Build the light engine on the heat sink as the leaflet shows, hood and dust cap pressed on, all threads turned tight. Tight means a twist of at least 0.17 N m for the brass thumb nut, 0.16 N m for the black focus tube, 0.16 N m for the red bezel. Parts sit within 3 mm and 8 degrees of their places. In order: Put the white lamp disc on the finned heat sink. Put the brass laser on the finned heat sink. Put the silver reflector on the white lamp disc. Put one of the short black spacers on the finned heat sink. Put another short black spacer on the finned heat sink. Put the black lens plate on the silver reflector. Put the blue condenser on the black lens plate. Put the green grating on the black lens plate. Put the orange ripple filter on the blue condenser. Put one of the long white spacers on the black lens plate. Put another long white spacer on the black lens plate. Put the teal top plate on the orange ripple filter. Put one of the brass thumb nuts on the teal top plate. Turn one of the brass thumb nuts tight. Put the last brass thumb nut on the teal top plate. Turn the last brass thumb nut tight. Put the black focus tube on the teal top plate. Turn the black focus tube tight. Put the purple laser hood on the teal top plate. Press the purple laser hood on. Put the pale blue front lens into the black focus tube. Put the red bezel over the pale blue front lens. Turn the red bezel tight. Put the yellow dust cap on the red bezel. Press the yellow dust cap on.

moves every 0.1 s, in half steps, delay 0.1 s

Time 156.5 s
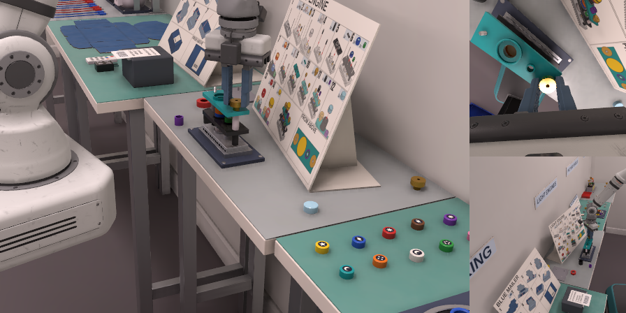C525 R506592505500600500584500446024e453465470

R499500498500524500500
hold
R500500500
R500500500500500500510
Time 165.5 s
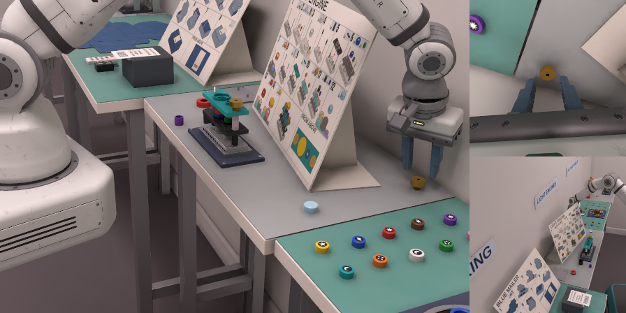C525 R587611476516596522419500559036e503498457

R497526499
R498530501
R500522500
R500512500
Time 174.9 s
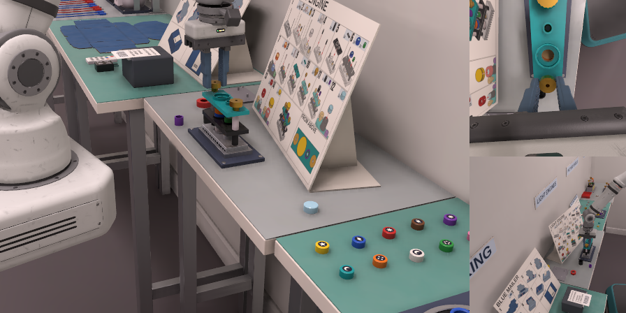C525 R495592530500600500405500470024e451467481

R500500500500606500500
R500500500500606500500
R500500500500606500500
R500500500500604500500
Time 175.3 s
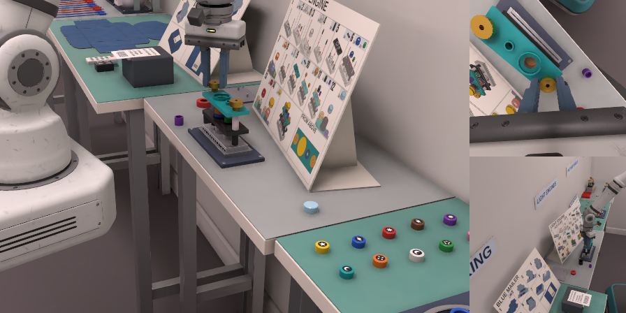C525 R495592530500600500412500547024e451467481

R500500500500604500500
R500500500502606499500
R500500500502606499500
R500500500501606502500
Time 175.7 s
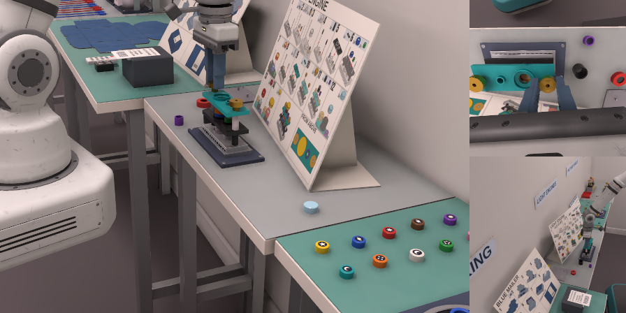C525 R495592530501600500471500596024e450467481

R500500500501606502500
R500500500500604500500
R500500500500604500500
R500500500502606499500
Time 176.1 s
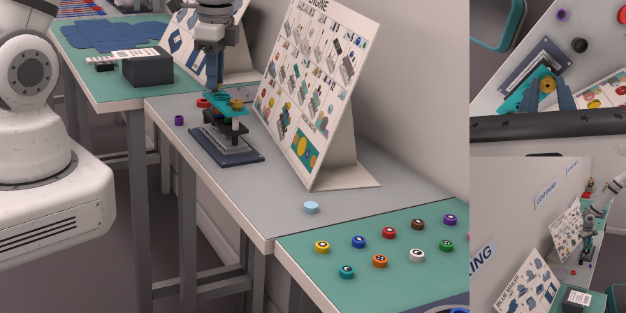C525 R495592530500600499547501588024e451467481

R500500500502606499500
R500500500500604500500
R500500500500604500500
R500500500502606499500
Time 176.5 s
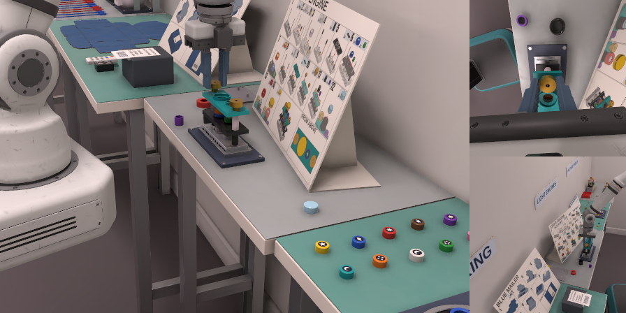C525 R495592530500600499596500528024e451467481

R500500500502606499500
R500500500500602500500
R500500500500570500500
R500500500500528500500
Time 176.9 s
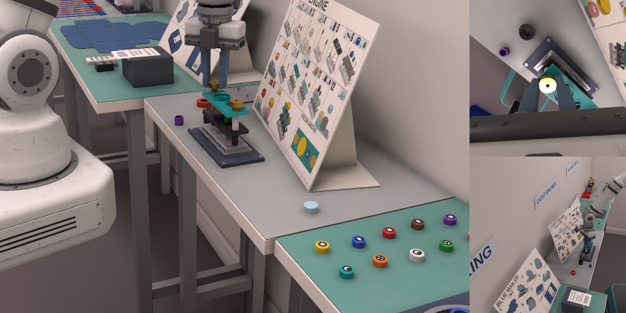C525 R495592530500600500589500455024e451467481

hold
hold
R500500500500500500510
R500500500500500500508
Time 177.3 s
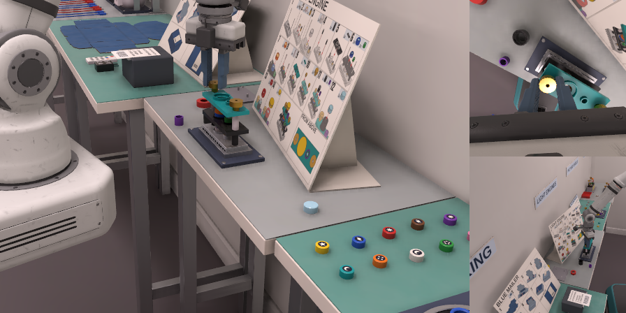C525 R495592530500600500587500450025e451467481

hold
hold
R500500500500484500500
R500500500500440500500
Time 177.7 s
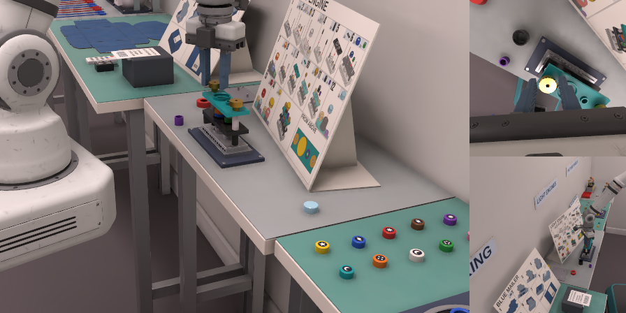C525 R495592530500600500589500454032e451467481

R500500500500404500500
R499500498500390500500
R499498498500388500500
R500498500500388500500
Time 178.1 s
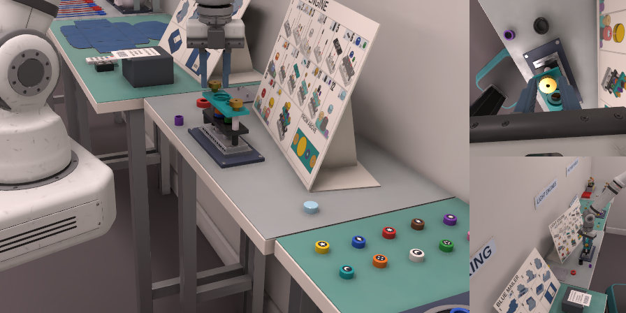C525 R495592530500600500596500529032e451467481

R500500500500390500500
R500500500500390500500
R500500500500388500500
R500500500500388500500
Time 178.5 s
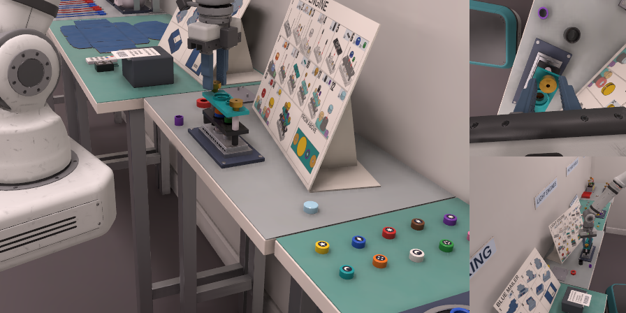C525 R495592530500600500543500590032e451467481

R500500500500388500500
R500500500499388498500
R500500500499388498500
R500500500500388500500
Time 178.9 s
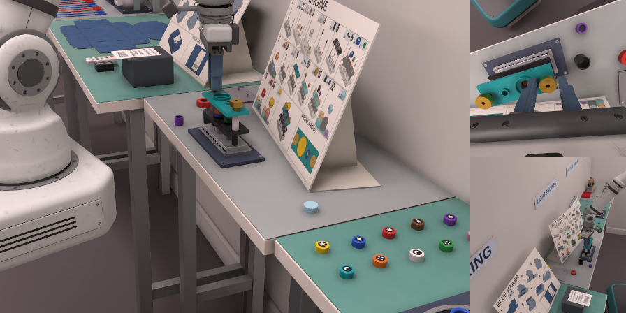C525 R495592530500600500461500592032e451467481

R500498500500390500500
R500498500500390500500
R500500500499388498500
R500500500499388498500
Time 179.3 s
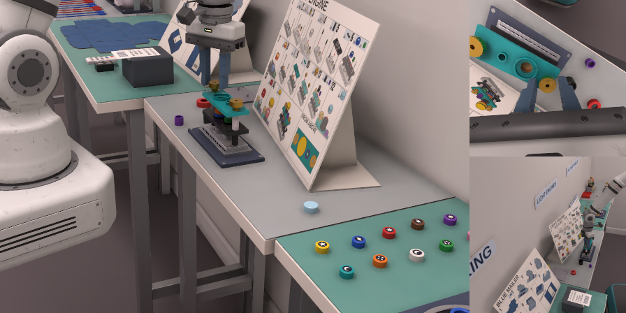C525 R495592530500600500406500533032e451467481

R500500500500388500500
R500500500500388500500
R500500500499390498500
R500500500499390498500
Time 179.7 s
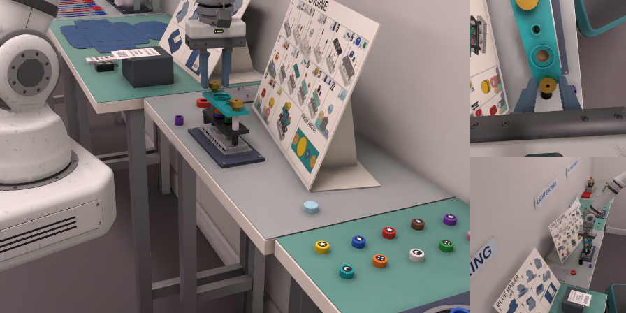C525 R495592530500600500412500452032e451467481

R499498498500388500500
R501500497500388500500
R500500500500388500500
R500500500499388498500
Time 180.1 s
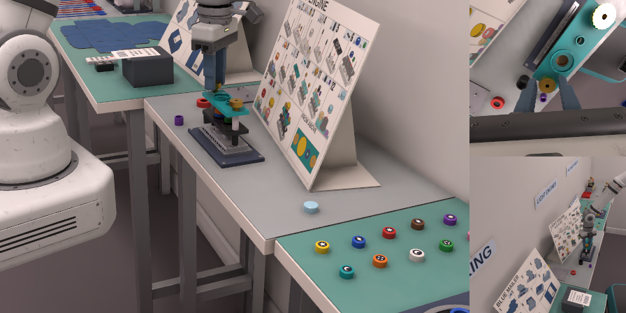C525 R495592530500600500477500403032e451467481

R500498500499388498500
R500498500500390500500
R500500500500406500500
R500500500500448500500
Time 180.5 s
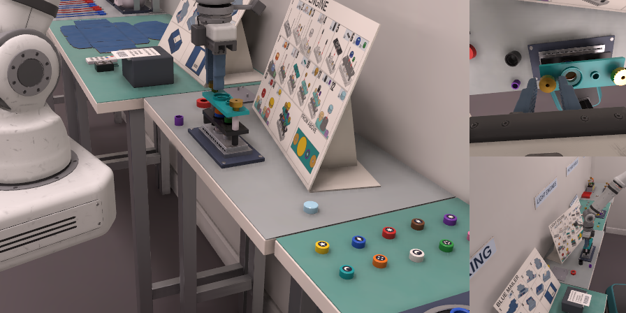C525 R496592530500600500553500415032e451467481

hold
hold
R500500500500500500488
hold
